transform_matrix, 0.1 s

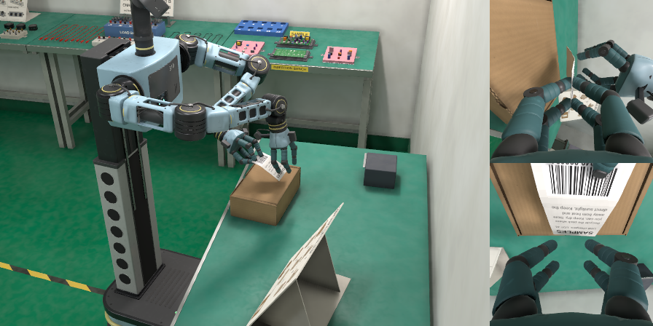R 556 -4 164, 21 0 -98, 0 100 0, 39, tips 19 -28 131, 19 27 131, -19 28 131, -19 -27 131. L 447 2 167, 91 -24 -33, 34 0 94, 0, tips 18 6 129, 19 -4 129, -19 -5 130, -19 5 129. Base. Camera 1078 -1560 1193, -34 78 -53, 92 38 -2
right matrix: -0.978 0.000 0.208 0.556 0.000 1.000 -0.002 -0.004 -0.208 -0.002 -0.978 0.164; gripper: 0.039; thumb: 0.019 -0.028 0.131; index: 0.019 0.027 0.131; middle: -0.019 0.028 0.131; ring: -0.019 -0.027 0.131
left matrix: 0.228 0.341 0.912 0.447 0.970 -0.004 -0.241 0.002 -0.079 0.940 -0.332 0.167; gripper: 0.000; thumb: 0.018 0.006 0.129; index: 0.019 -0.004 0.129; middle: -0.019 -0.005 0.130; ring: -0.019 0.005 0.129
base: 0.000 0.000 0.000

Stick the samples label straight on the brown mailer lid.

right matrix: -0.978 0.000 0.208 0.556 -0.001 1.000 -0.003 -0.003 -0.208 -0.003 -0.978 0.164
left matrix: 0.232 0.342 0.911 0.446 0.969 -0.002 -0.247 -0.001 -0.082 0.940 -0.332 0.167; thumb: 0.018 -0.019 0.112; index: 0.019 0.032 0.098; middle: -0.019 0.033 0.096; ring: -0.019 -0.033 0.098
